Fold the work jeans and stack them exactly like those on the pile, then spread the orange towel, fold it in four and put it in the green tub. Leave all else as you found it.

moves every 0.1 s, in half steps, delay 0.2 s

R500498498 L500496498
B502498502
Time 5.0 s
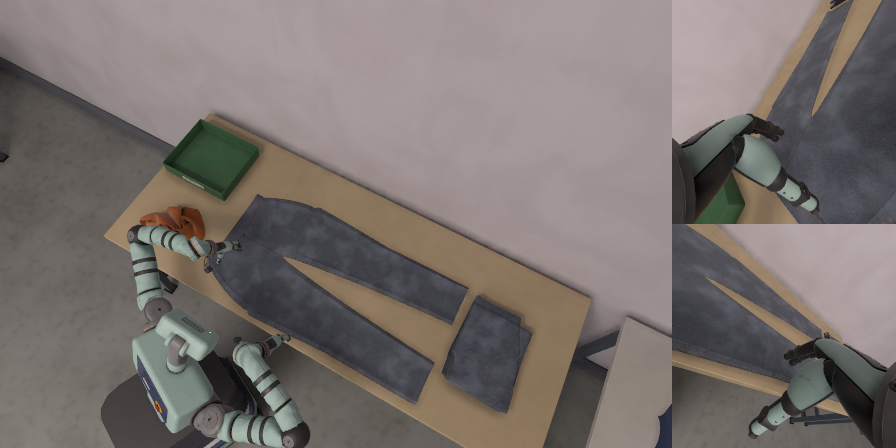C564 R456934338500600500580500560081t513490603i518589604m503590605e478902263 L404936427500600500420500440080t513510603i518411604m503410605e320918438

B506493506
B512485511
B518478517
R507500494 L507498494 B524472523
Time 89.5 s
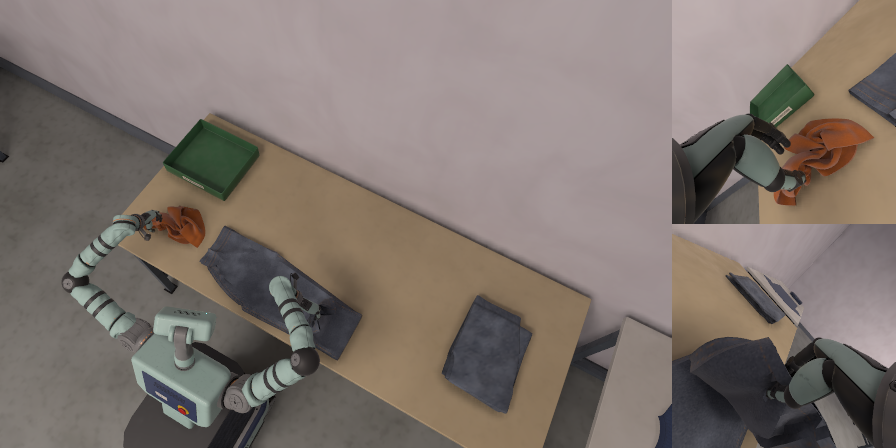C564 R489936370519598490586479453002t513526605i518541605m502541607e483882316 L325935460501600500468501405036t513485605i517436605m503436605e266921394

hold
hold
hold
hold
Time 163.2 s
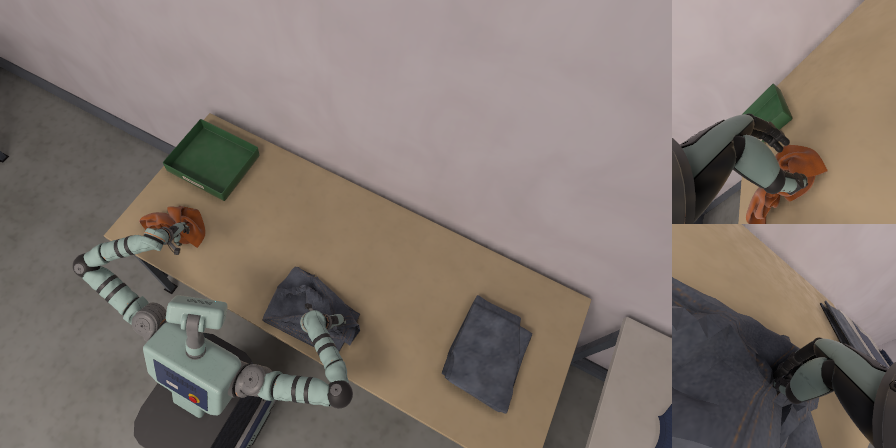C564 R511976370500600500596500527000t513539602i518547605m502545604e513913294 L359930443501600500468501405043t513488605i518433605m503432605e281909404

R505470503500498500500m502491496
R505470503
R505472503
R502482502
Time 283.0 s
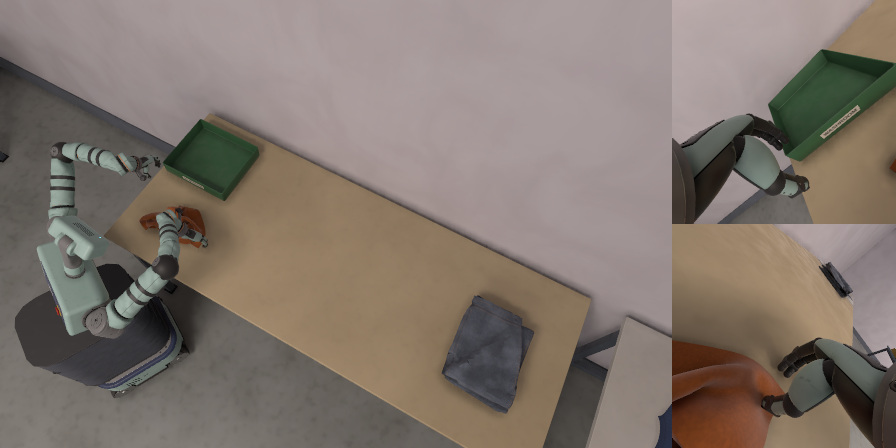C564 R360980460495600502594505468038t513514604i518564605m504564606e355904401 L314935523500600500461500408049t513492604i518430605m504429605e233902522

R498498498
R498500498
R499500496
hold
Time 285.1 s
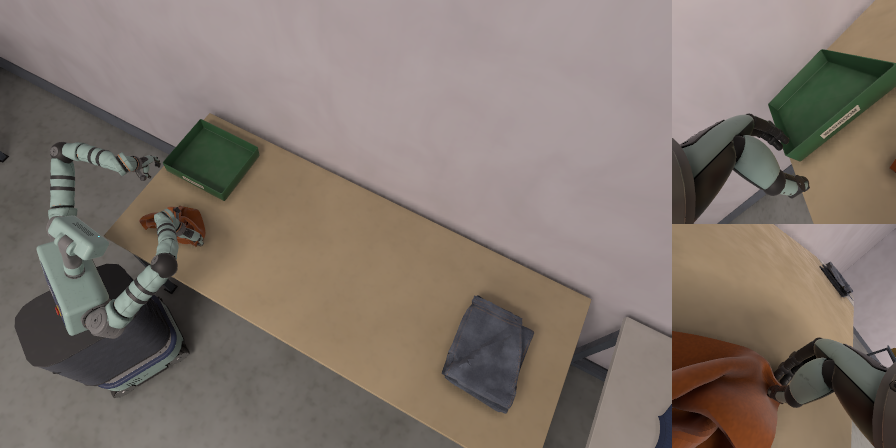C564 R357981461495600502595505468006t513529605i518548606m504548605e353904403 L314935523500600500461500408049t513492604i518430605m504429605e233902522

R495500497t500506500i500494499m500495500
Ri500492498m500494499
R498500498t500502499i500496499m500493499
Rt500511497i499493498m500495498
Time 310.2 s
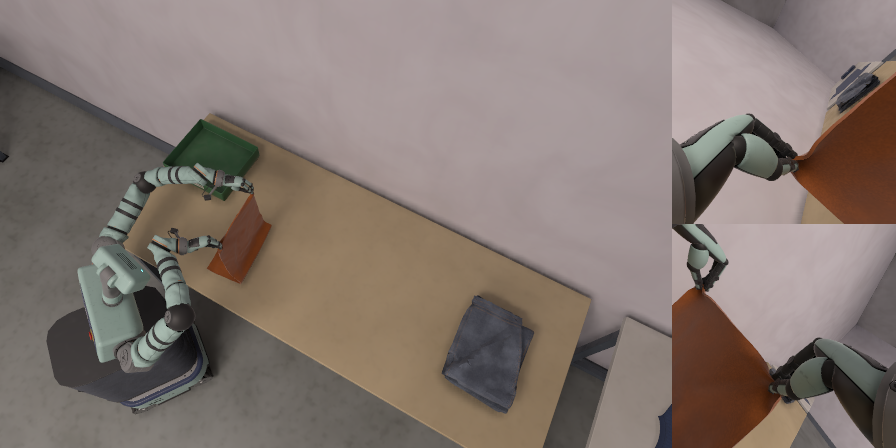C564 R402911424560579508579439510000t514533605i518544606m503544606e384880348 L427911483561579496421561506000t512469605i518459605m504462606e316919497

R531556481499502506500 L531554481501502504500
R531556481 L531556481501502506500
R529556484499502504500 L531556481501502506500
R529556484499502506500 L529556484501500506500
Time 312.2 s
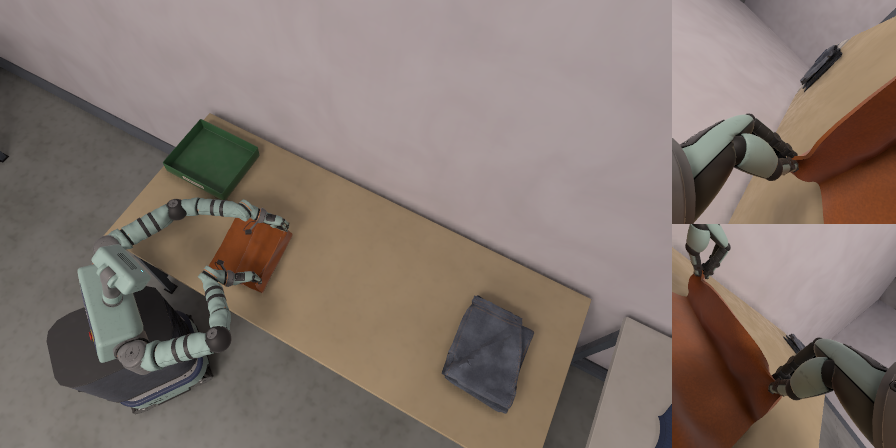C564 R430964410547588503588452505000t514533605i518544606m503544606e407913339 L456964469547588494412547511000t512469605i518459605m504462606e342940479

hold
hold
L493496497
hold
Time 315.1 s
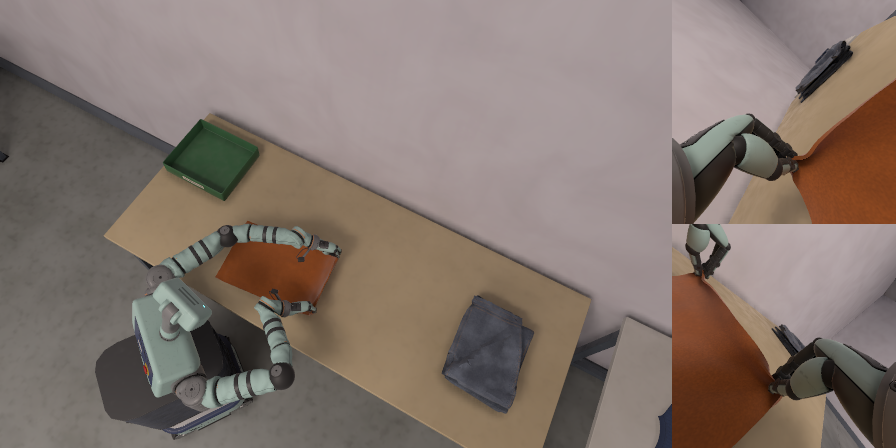C564 R487964380547588503588453505000t514533605i518544606m503544606e463913309 L513964439547588495412547511000t512469605i518459605m504462606e398940449

hold
hold
R502502498 L499502496
R504506497500502502500 L501506496
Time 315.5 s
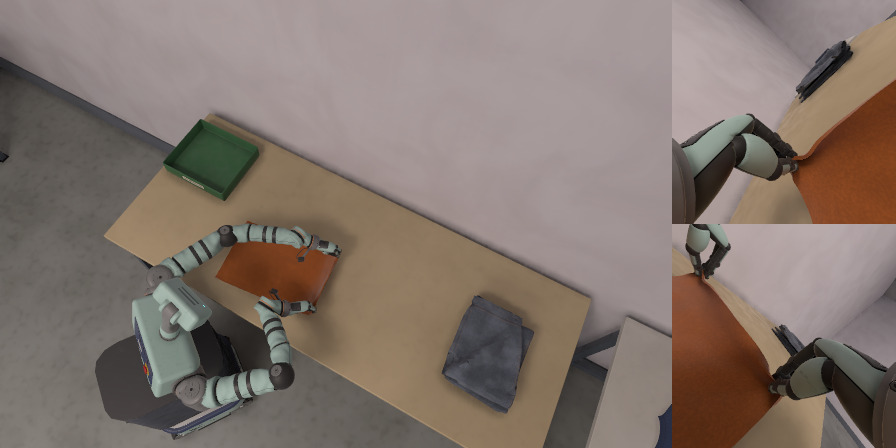C564 R486964381547588503588453505000t514533605i518544606m503544606e463913309 L512964439547588495412547511000t512469605i518459605m504462606e398940449

R505512495501502504500 L503512493
R507518494499502504500 L505518493
R509522494499504504500 L507522493500502502500
R511526494499506506500 L508524490
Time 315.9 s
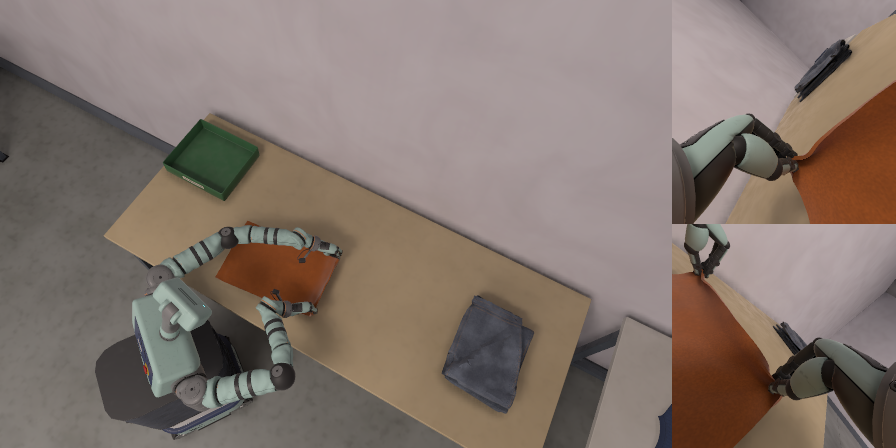C564 R488968380545590502589455504000t514533605i518544606m503544606e464915308 L514968439547588494412547510000t512469605i518459605m504462606e400942447

R513526491501504506500 L509526492
R513526491501504506500 L509526492
R511524494499504506500 L508524490
R509520494499504504500 L505520493500500502500
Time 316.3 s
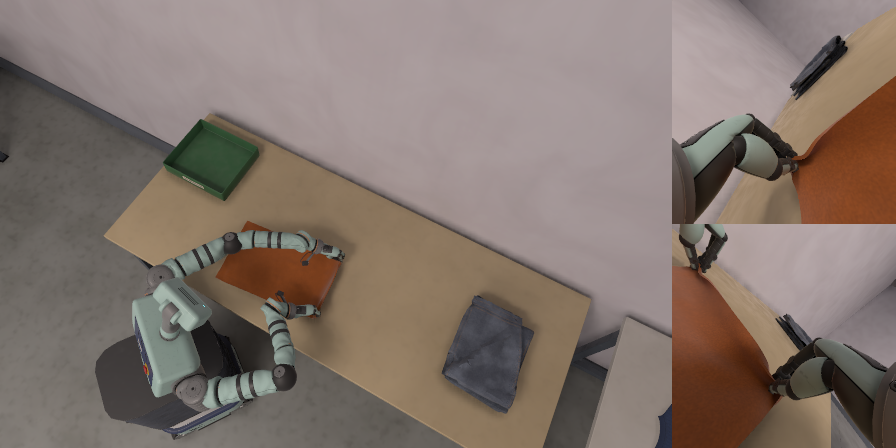C564 R491974379540592501592460501000t514533605i518544606m503544606e465919308 L517974438546589494412546511000t512469605i518459605m504462606e403945442

R505514495 L501514494
R504508497500502502500 L499508494
L497502495502500500500
L493496497
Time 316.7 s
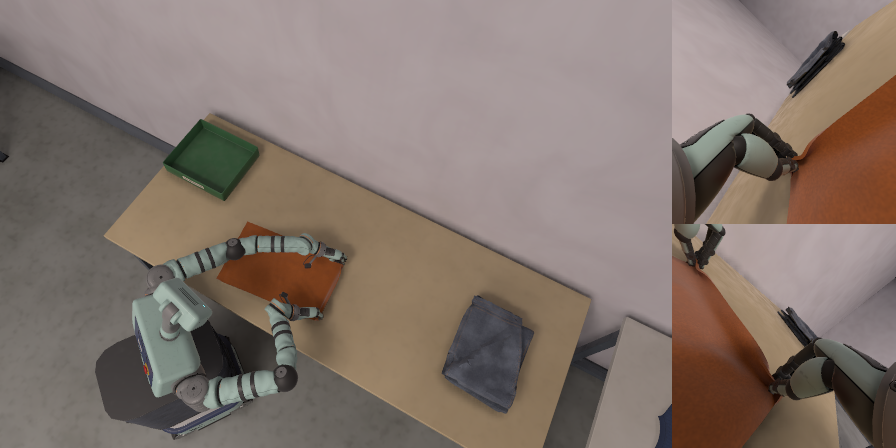C564 R493979378538593500593462499000t514533605i518544606m503544606e465922308 L519979437545589494412545512000t512469605i518459605m504462606e406947437

hold
hold
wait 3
L491494498
hold
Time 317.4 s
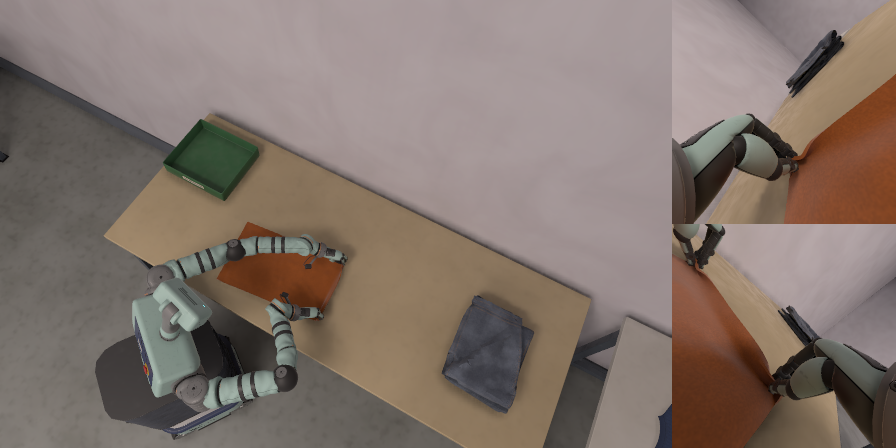C564 R493979378538593500593462499000t514533605i518544606m503544606e465922308 L519979437545589494412545512000t512469605i518459605m504462606e406947437

L491494498
hold
hold
R500496498 L495494495
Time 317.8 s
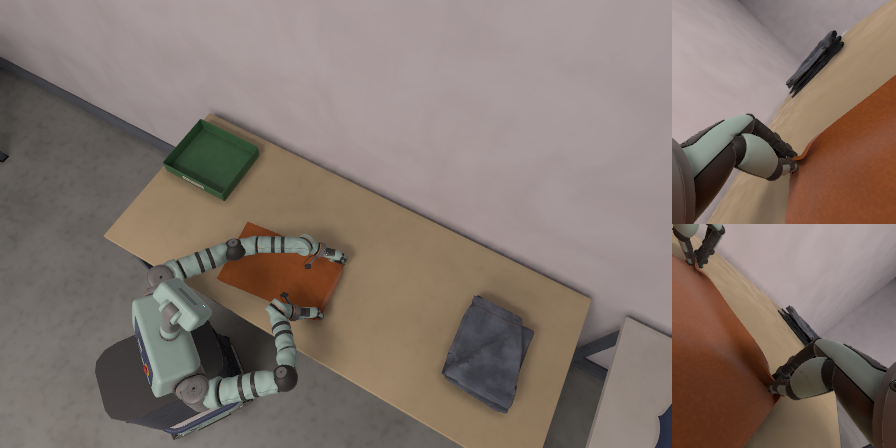C564 R493979378538593500593462499000t514533605i518544606m503544606e465922308 L519979437545589494412545512000t512469605i518459605m504462606e405947438

R499494496t502527487i498483492m501492495 Lt504474488i498515492m500505495
R499494496t500507496i500499498m500505499 L495494495t502493497i500498499m499489501
R500494498t499487499i500514500m500513499 L497492495t501512500i500482500m500478500
R502494498t499482500i499517500m499517500 Lt501517500i500478500m501481500
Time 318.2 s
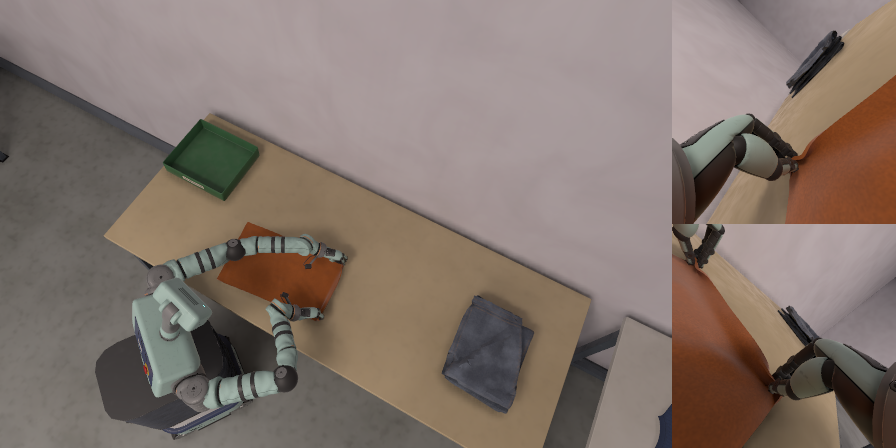C564 R493978377538593499593462499000t514533605i519545606m504545606e465921308 L519978436545589494412545512000t512468604i518458605m502459605e406947437

Rt499480500i499519499m500517500 L495494495t501519501i499480500m502487499
R499496496500500502500t500490500i499510499m500509500 L497492495t500509500i500491500m501492500
R499494496i500503499 Li500498500
hold
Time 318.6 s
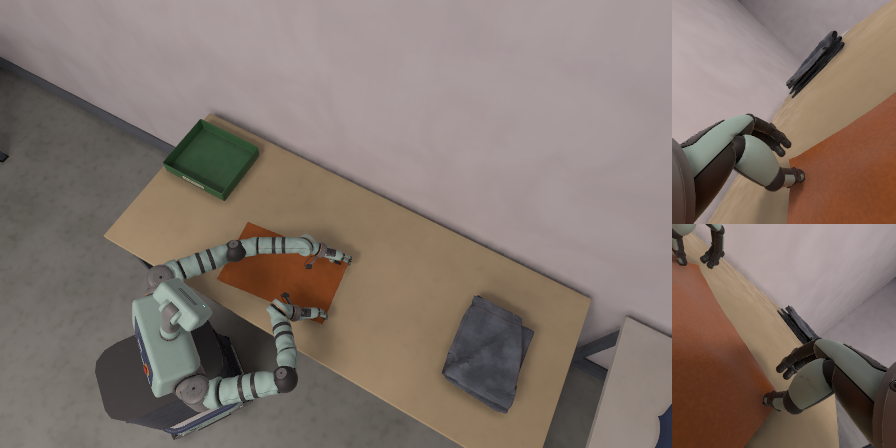C564 R494978377537593500593463499037t513515605i517564605m503564605e465921307 L520978436545589494412545512035t513485605i518436605m504439605e407947435

R498496500t500501500m500499500 Lm500499500
hold
hold
hold
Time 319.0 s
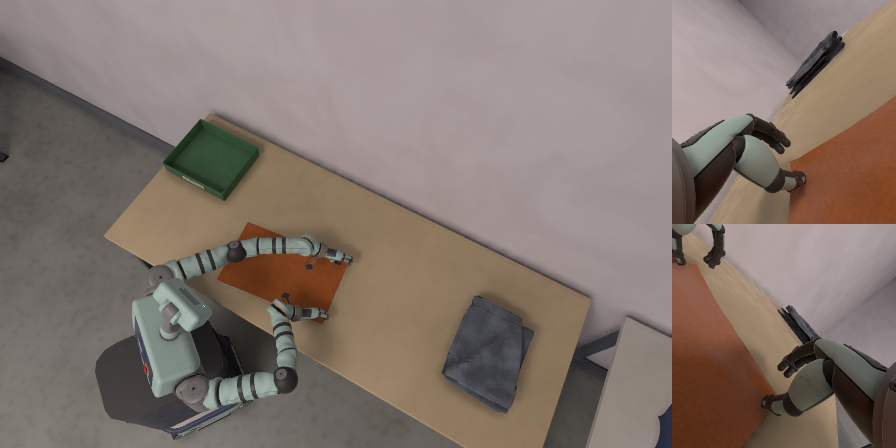C564 R494978377537593500593463499036t513515605i518564605m504563605e465921307 L520978436545589494412545512037t513486604i518436605m504436606e407946435

R498490498 L491488498
R498480498 L489478498498500500500
R498470498 L487468497
R496462499500500498500 L487460497
R496454501 L485454497
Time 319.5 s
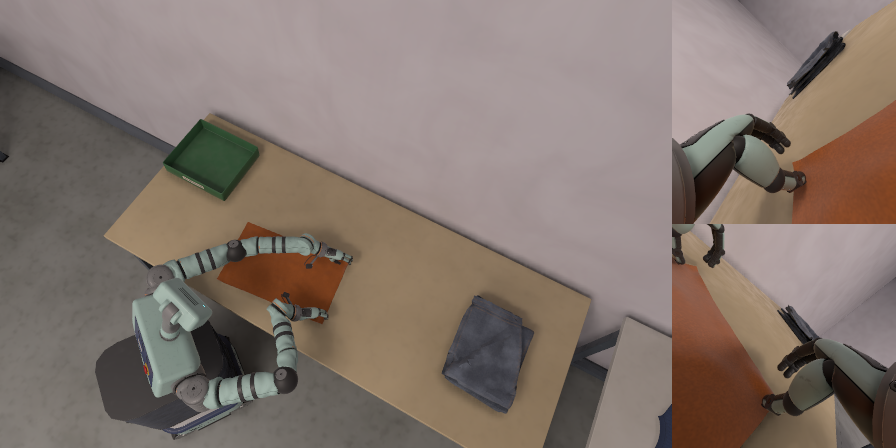C564 R494975377537593500593463499036t513515605i518564605m504563605e465919306 L520975436545589494412545512037t513486604i518436605m504436606e406945437

R498450500 L485450497
R498452498 L485450499500502498500
R496458499 L487456499
R498468500 L489468498
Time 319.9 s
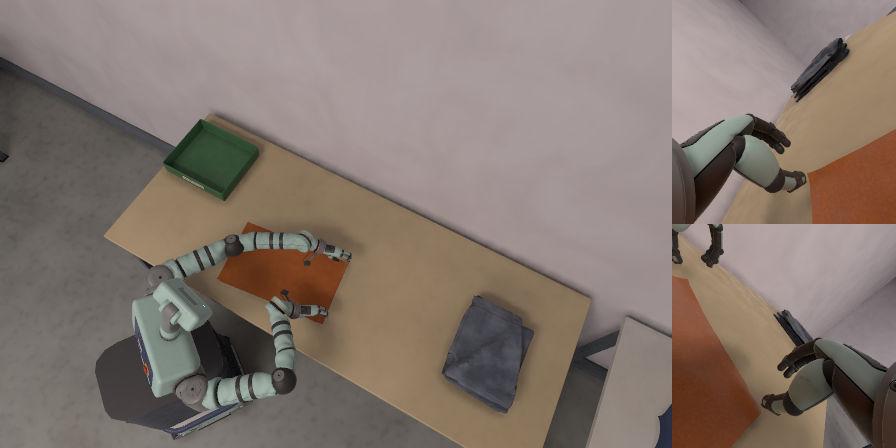C564 R494966377537593499593463499036t513515605i518564605m504563605e464914305 L518965436545589494412545512037t513486604i518436605m504436606e404940441

R498478500 L491478498
R498486498 L493486497
hold
hold
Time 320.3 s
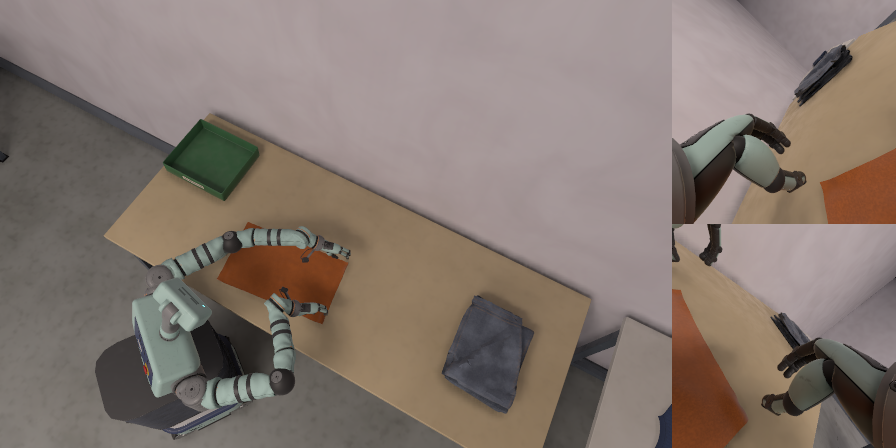C564 R494960377537593499593463499036t513515605i518564605m504563605e463912304 L517960436545589493412546512037t513486604i518436605m504436606e403938442

hold
hold
hold
L496498499
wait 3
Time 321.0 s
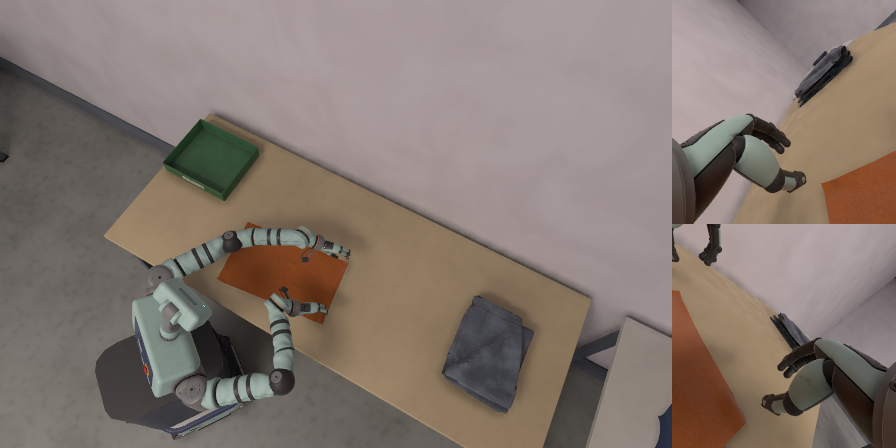C564 R494960377537593499593463499036t513515605i518564605m504563605e463912304 L517960436545589493412546512037t513486604i518436605m504436606e403939442

B500498503
B501492511
B503483523
B505474535
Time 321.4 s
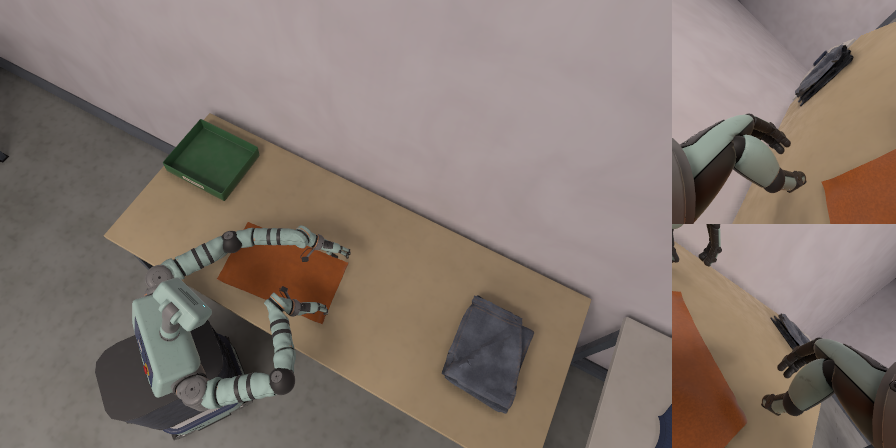C564 R494960379538593500593462500036t513515605i518564605m504563605e465912305 L516960438546589493412546511037t513486604i518436605m504436606e403939442

B506466546
B507460555
B509454563
B510450569
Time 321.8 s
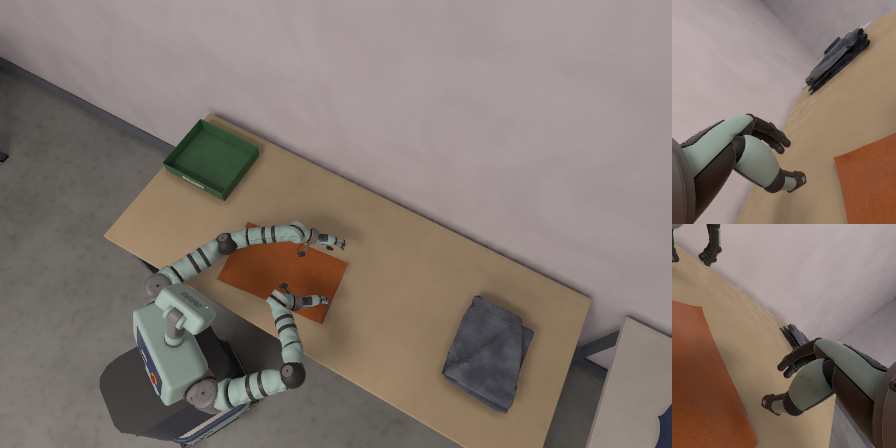C564 R496960388537593505592463513036t513515605i518564605m504563605e476912311 L509960450546589500411546499037t513486604i518436605m504436606e396939439

B511447573
B512445575
B512445575
B511447573
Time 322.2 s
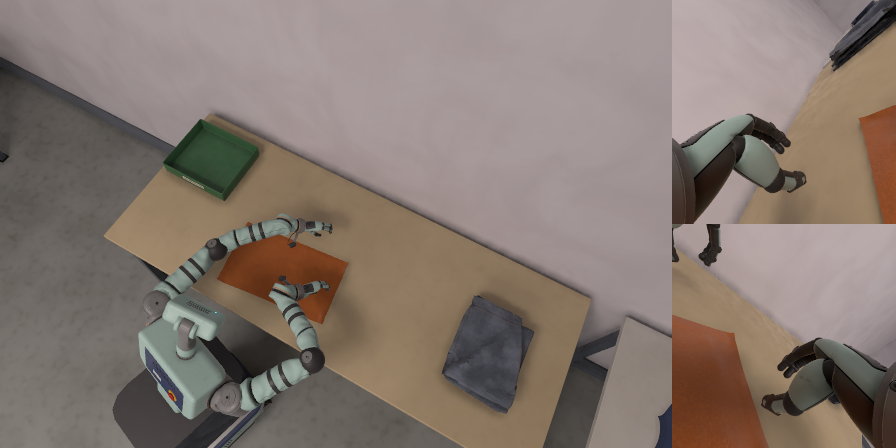C564 R495960404535593513587463533036t513515605i518564605m504563605e493912325 L494960468545589510414546479037t513486604i518436605m504436606e387939432

B510450569
B509455562
B507461554
B506467545
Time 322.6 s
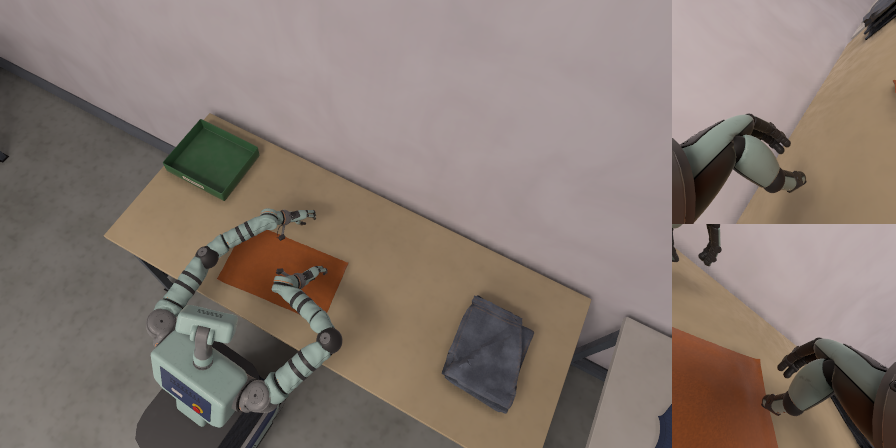C564 R491960419531593520578463550036t513515605i518564605m504563605e506912342 L477960481542589519420546461037t513486604i518436605m504436606e380939423

B505475534
B503484522
B501493510
hold
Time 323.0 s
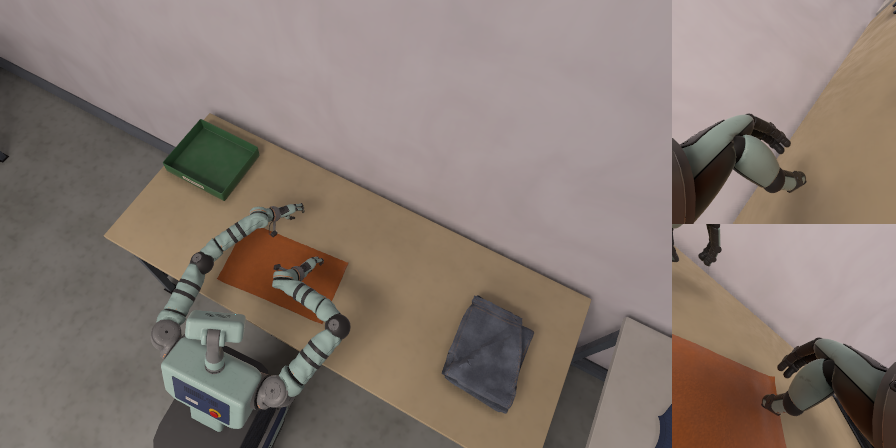C564 R488960426529593524572463559036t513515605i518564605m504563605e511912351 L468960486539589524425546453037t513486604i518436605m504436606e376939418

hold
hold
hold
R506498501498498502500t500499500i500501500m500501500 L491498494498496502500i500499500m500499500
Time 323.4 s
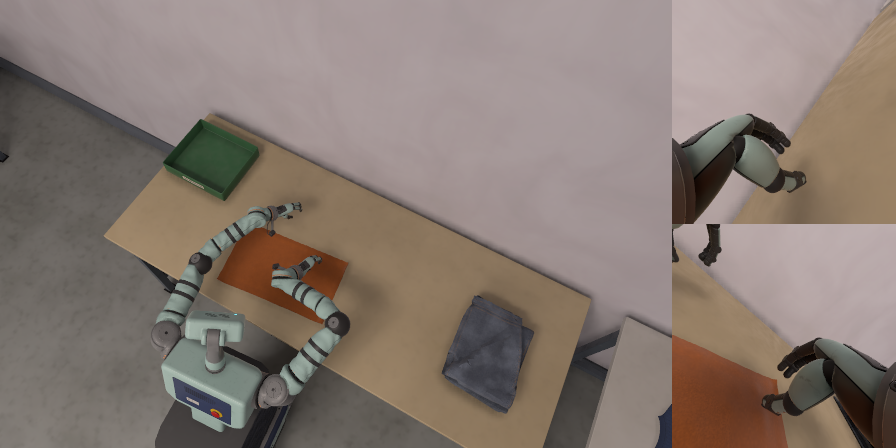C564 R487960427529593524572462559036t513515605i518564605m504563605e511912351 L466960487539589524425546452037t513486604i518436605m504436606e376939418

R511498504496494503500 L478498492495494505500
R517496505495490503500 L466496493493490506500
R524498507491488506500 L456496493489484508500
R531500512489486508500 L447500490488482511500
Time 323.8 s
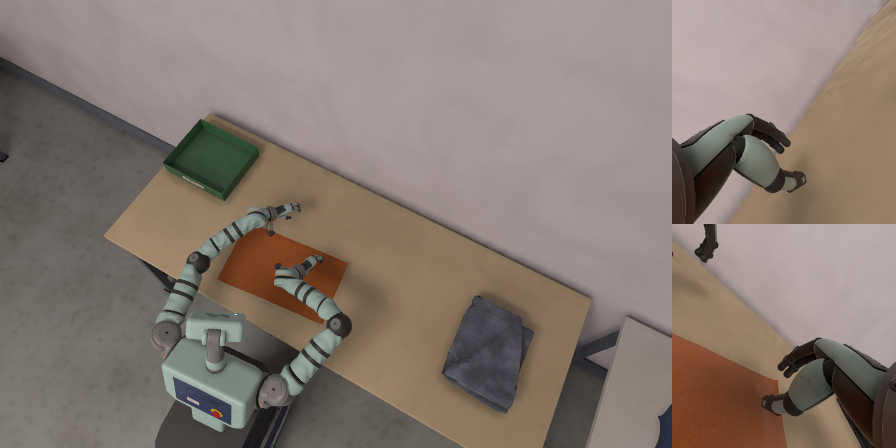C564 R490960428526594522570466563037t513515605i518565605m503564605e513913349 L463960486536591523426542447037t513486604i518435605m504435606e372937419

R535498513490484510500 L443500489486480513500
R536500515488484511500 L441500490484480513500
R538500515488484511500 L439498492484480513500
R536500515490482510500 L439500492484478513500
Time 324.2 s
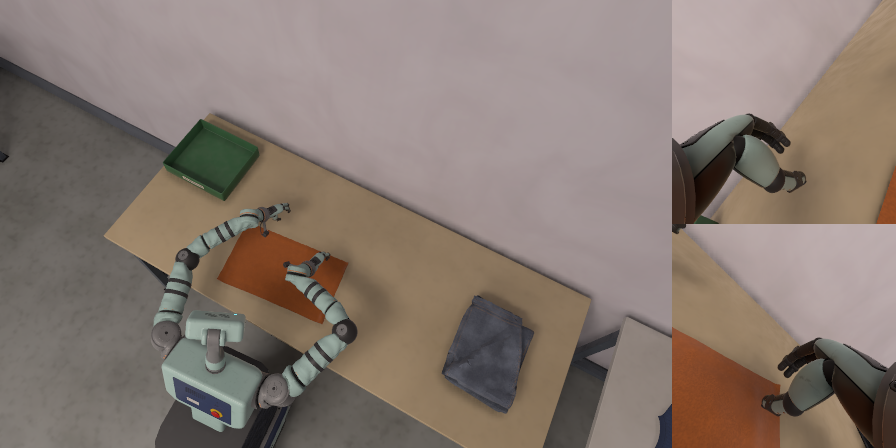C564 R497961431517597516564477573038t513514605i518565605m503564605e518916345 L450961485524595518432530433038t513486604i518435605m504435606e362934421

R535500513489482508500 L439500492484478513500
R535500513487482509500 L439500492484480513500
R536500515488484511500 L441500492484480513500
R536500515490484510500 L440500494484480513500e487480499
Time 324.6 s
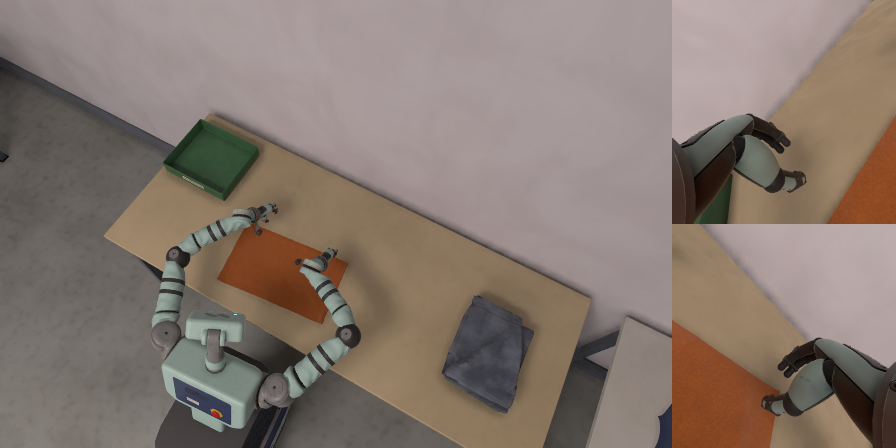C564 R505962435508599508554489583038t513514605i518565605m503564605e521919343 L436962483513599510442516420038t513486604i518435605m504435606e354930421

R535500513489484508500 L442498494484480513500
R533500512489484508500 L445498493486480513500
R527500511491486506500 L454500493488484513500
R520500508493490504500 L464498495491488508500
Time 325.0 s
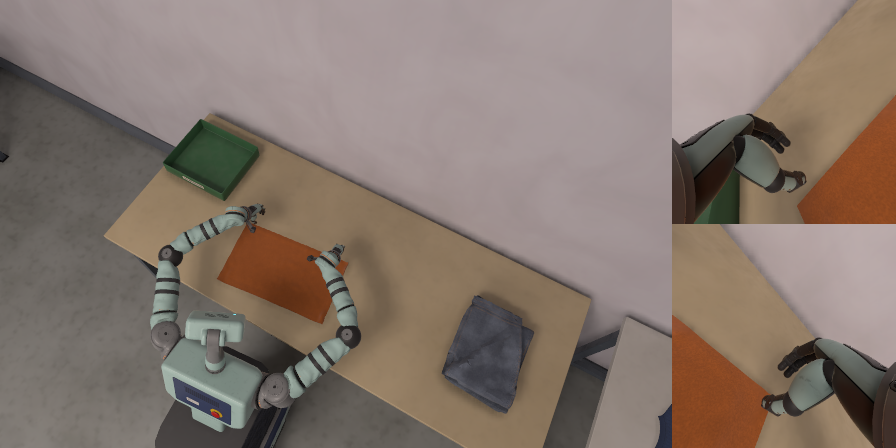C564 R513962438500600499544501590038t513514605i518565605m503564605e521922344 L424963482503600500455501411038t513486604i518435605m504435606e349926420

R513498503496494503500 L477498497495492505500
L487498497496496503500
R500496498 L495496497
R500496498500500500500
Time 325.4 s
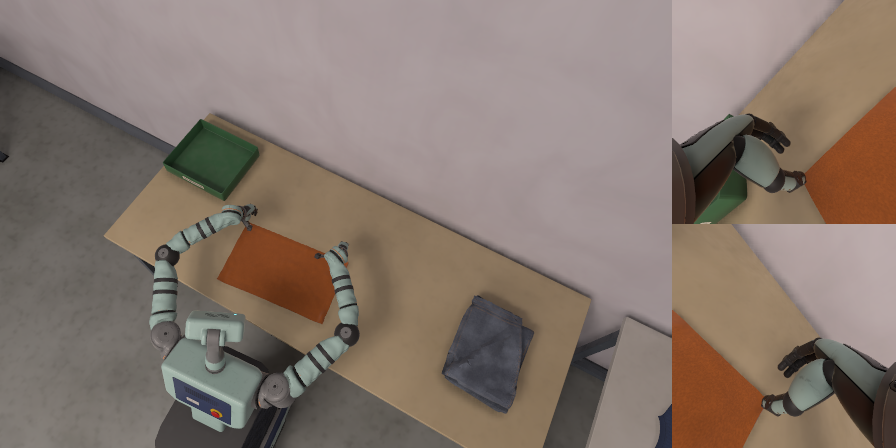C564 R516963439498600495539505592038t513514605i518565605m503564605e520923346 L418963481498600495461495408038t513486604i518435605m504435606e347925420

hold
hold
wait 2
L500496498
L500496500
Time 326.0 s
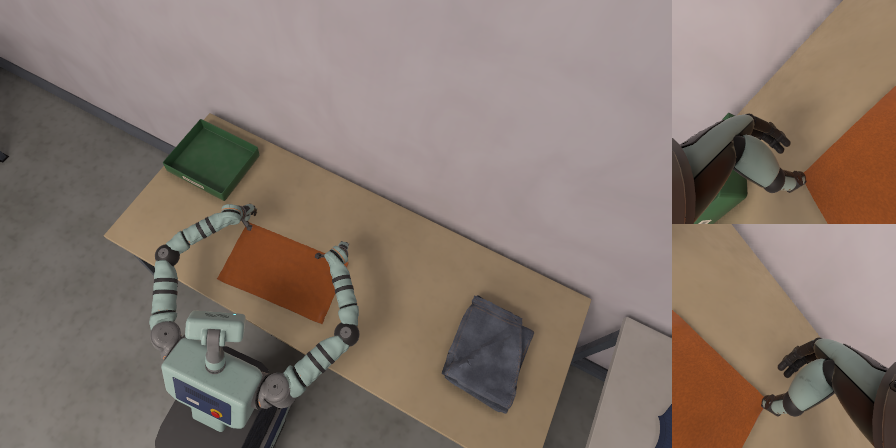C564 R516963440498600495539505592038t513514605i518565605m503564605e519923346 L418963482498600495461495408038t513486604i518435605m504435606e347925420

hold
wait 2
L500498498
R500498498 L498500498
R500500498e489496508 Le512494498
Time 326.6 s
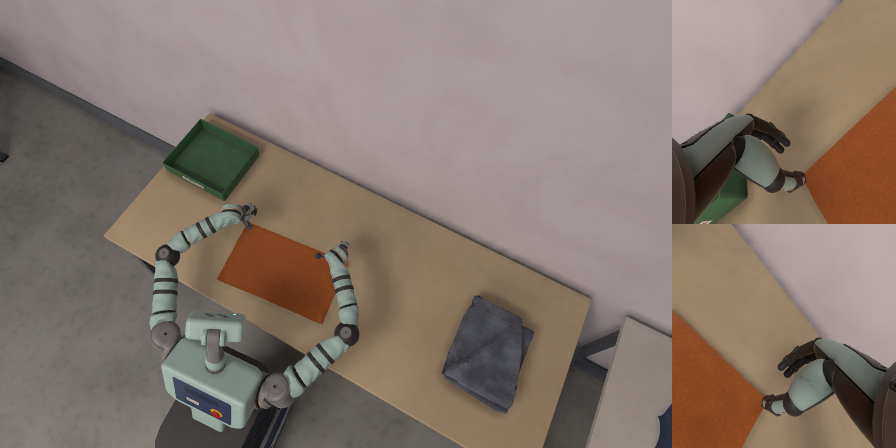C564 R516963439498600495539505592038t513514605i518565605m503564605e520923346 L418963482498600495461495408038t513486604i518435605m504435606e348925420

Re485488507 L499498496e515488493
R497496496500500500500e483486506 L499498494e516488490
R497502495e481490508 Le519488492
R500502498e479488506 Le520486490
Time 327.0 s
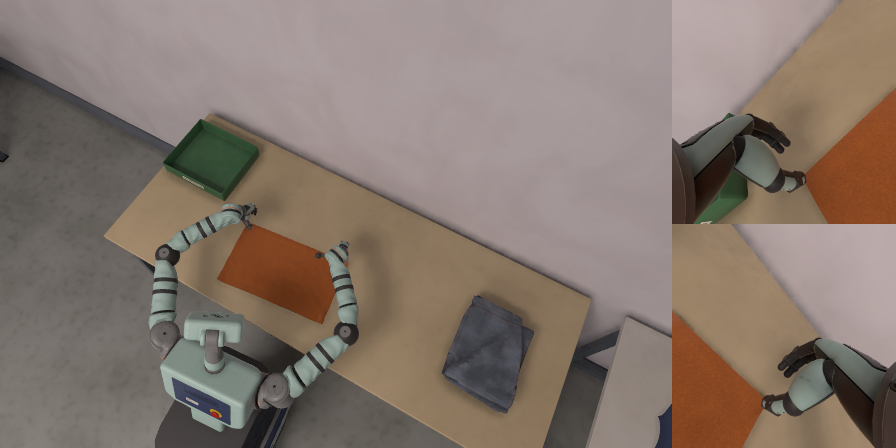C564 R516963440498600495539505592038t513514605i518565605m503564605e518920346 L418963482498600495461495408038t513486604i518435605m504435606e348922419

Re477484507 Le522484487
Re475484505 Le523482485
Re473484506 Le525482485
Re469484508 Le527482482
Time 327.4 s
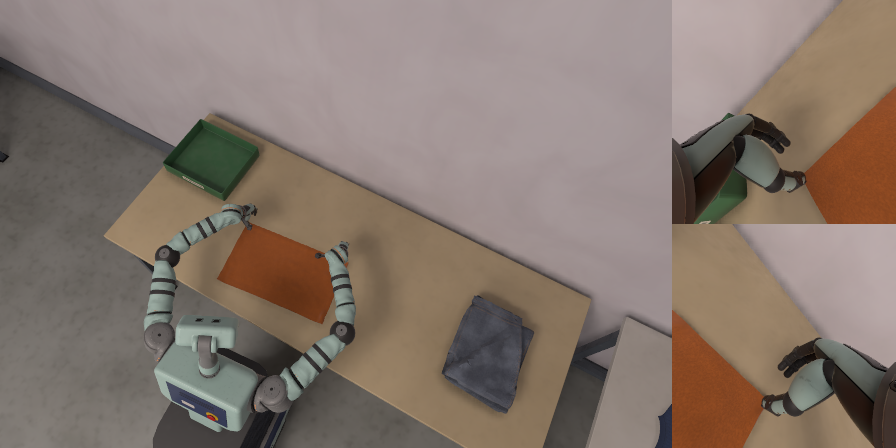C564 R516963440498600495539506592038t513514605i518565605m503564605e514915345 L418963482498600495461495408038t513486604i518435605m504435606e351917416

Re467484509 Le529484482
R499498496e465484509 L500498498e531484481
Re463488510 Le532484479
R499496496e463490510 L499496496e532486479
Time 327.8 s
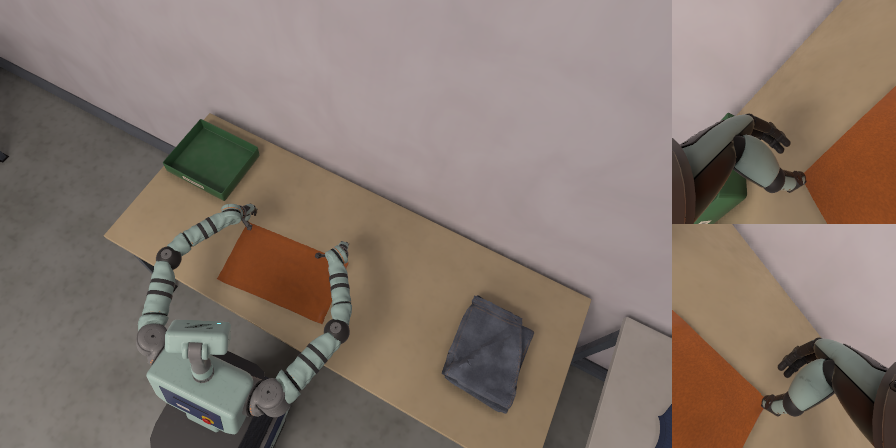C564 R516963440498600495539506592038t513514605i518565605m503564605e508910346 L418963482498600495461494408038t513486604i518435605m504435606e355912412

Re463490510 Le531490481
Re466492511 L497496496e529492484
Re468494511 Le527492484
R497494496e471498510 Le526494487
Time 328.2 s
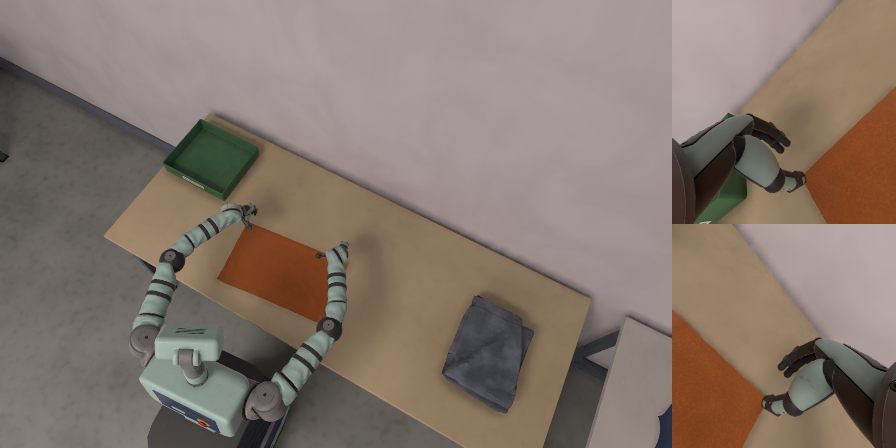C564 R516963440497600495539506592038t513514605i518565605m503564605e502907347 L418963482498600495461494408038t513486604i518435605m504435606e360908408

Re477500509 L499492494
L499492494
hold
hold
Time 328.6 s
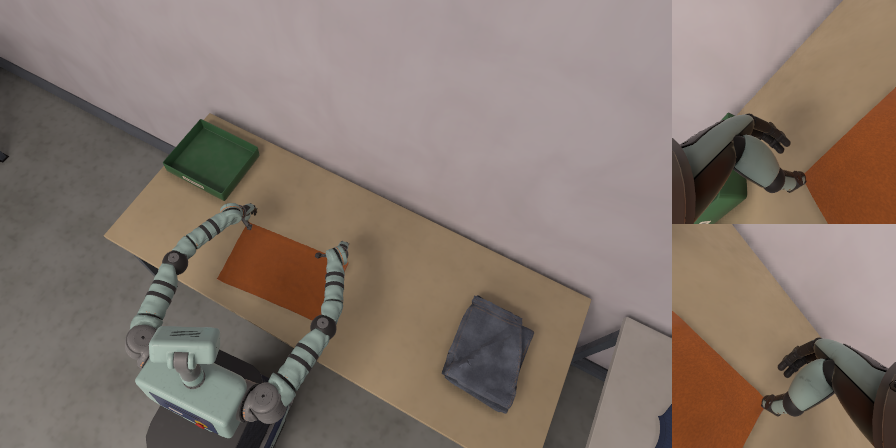C564 R516963440498600495539506592038t513514605i518565605m503564605e498906347 L418963482498600495461495408038t513486604i518435605m504435606e362907406

hold
hold
hold
R496494493 L496494493 B501500500
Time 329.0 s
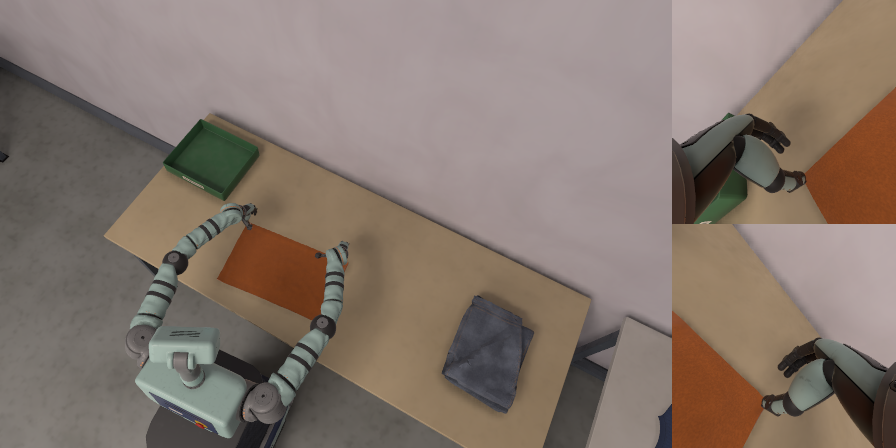C564 R516963440498600495539506592038t513514605i518565605m503564605e498906347 L418963482498600495461495408038t513486604i518435605m504435606e362907406

R496494489 L496496489 B503500500
R492496483 L494496483 B506500500
R491496477 L492496479 B509500500
R491496475 L489498476 B512500500
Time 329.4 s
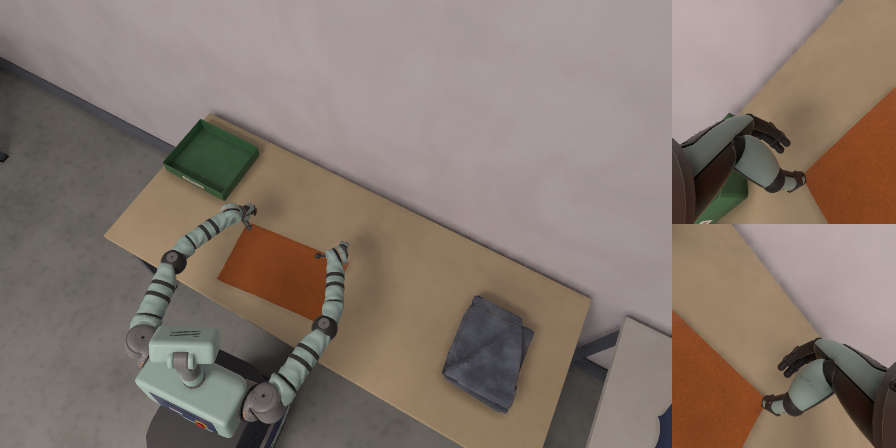C564 R516963439498600495539505592038t513514605i518565605m503564605e502906347 L418963482498600495461495408038t513486604i518435605m504435606e360906408

R489498476 L488498474 B513500500
R489496476 L489496476 B512500500
R489494476 L489494478500500500500 B510500501
R492492479 L492492481 B508500501
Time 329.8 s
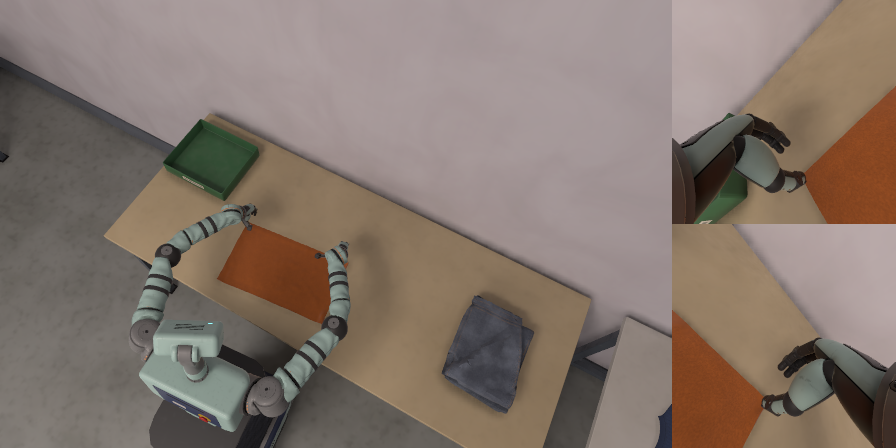C564 R516963440498600495539505592038t513514605i518565605m503564605e510904346 L418963482498600495461495408038t513486604i518435605m504435606e354905414

R495494487 L495494487 B505500500
hold
hold
R497494496
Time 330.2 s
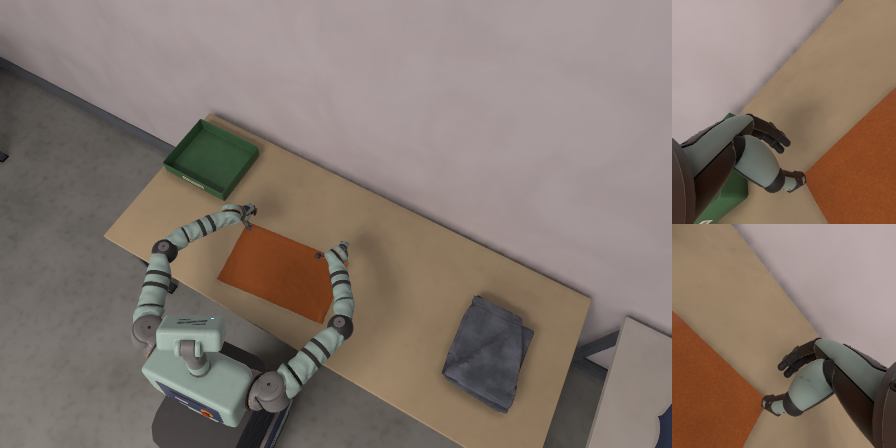C564 R516963440498600495539505592038t513514605i518565605m503564605e513903347 L418963482498600495461495408038t513486604i518435605m504435606e352904416

hold
hold
R500504498 L500504498
R500514500 L500512500
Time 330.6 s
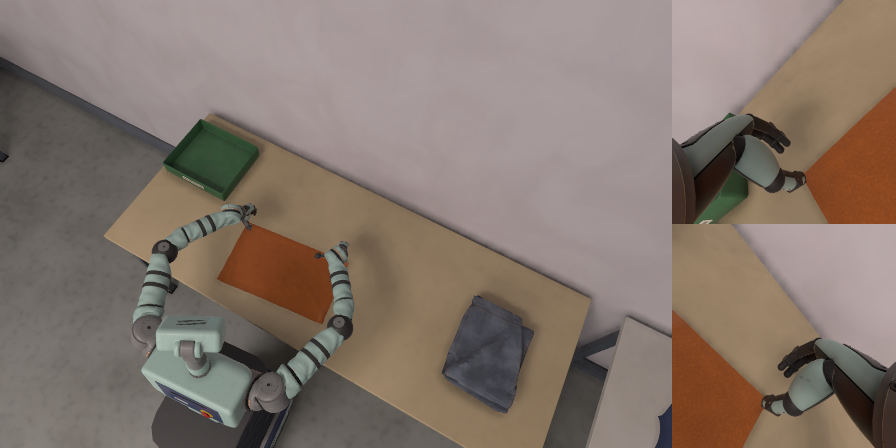C564 R516963440498600495539505592038t513514605i518565605m503564605e513903347 L418963482498600495461495408038t513486604i518435605m504435606e352904416

R502522500 L500522500
R502530502 L500532502
R501540504 L500540502
R503544504 L499542504
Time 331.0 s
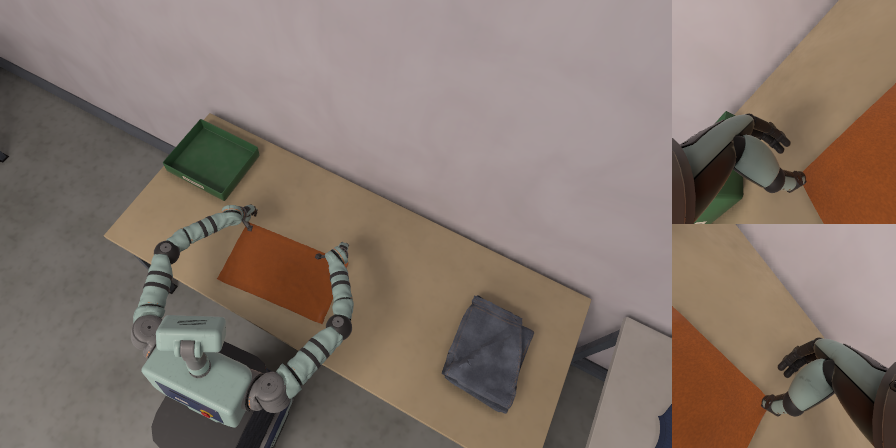C564 R516968440498600495539506592038t513514605i518565605m503564605e511906348 L418969483498600495461495408038t513486604i518435605m504435606e354907415

R500540502 L499540504
R500534502 L500532502
R502526500 L500524500
R500514500 L500516498
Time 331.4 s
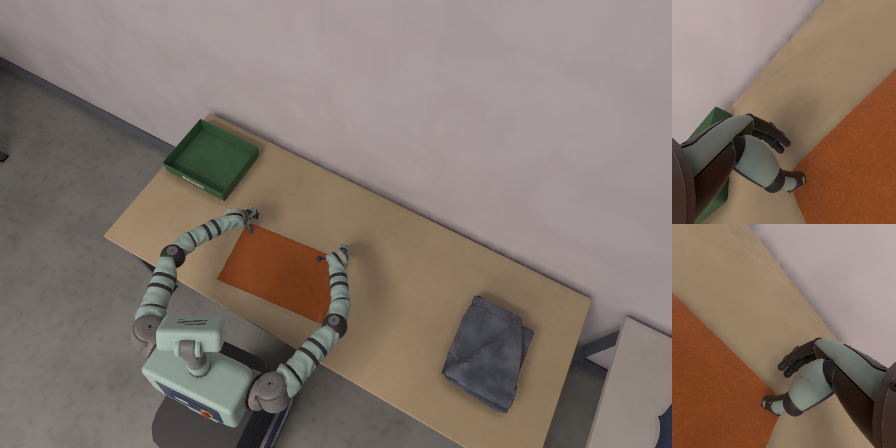C564 R517978442498600495539506592038t513514605i518565605m503564605e507913350 L418978484498600495461495408038t513486604i518435605m504435606e358913414

R500504498
hold
hold
hold
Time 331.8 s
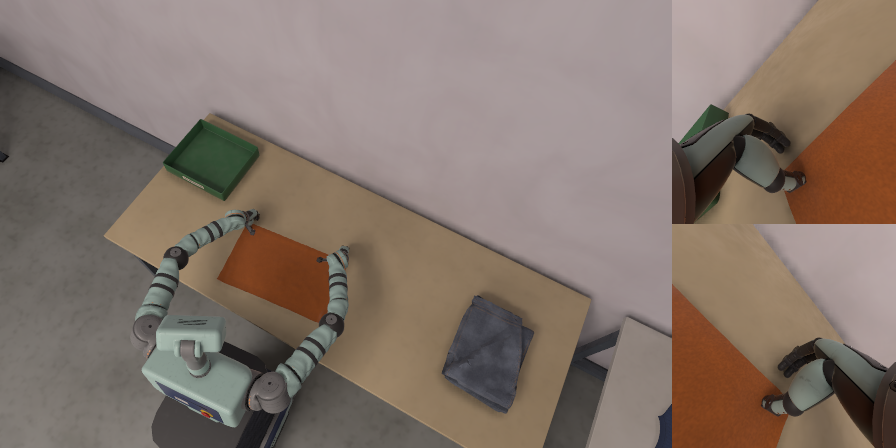C564 R517981442498600495539506592038t513514605i518565605m503564605e506915351 L418981485498600495461495408038t513486604i518435605m504435606e359915414

L499498496
R497498496 L499500496
R497500496 L497502496
L497502496
L499502496
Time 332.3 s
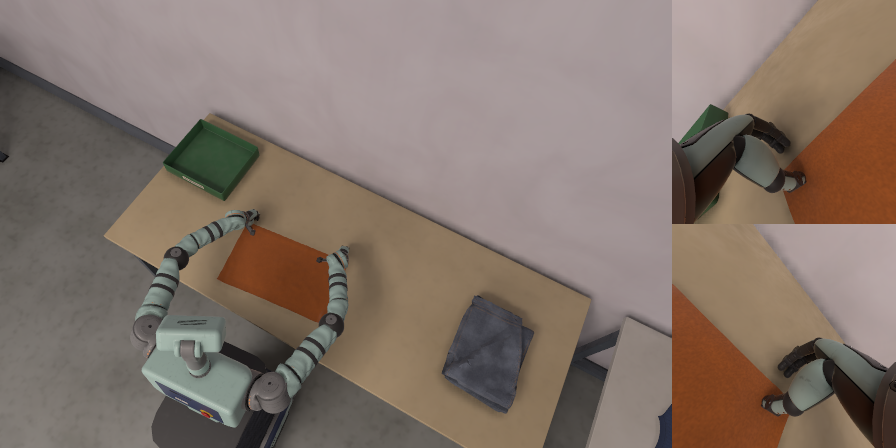C564 R517981442498600495539505592038t513514605i518565605m503564605e506915351 L418981485498600495461495408038t513486604i518435605m504435606e360915414

R499498494 L499502494
R499500496
Lt500501500
R497498496 L497502496
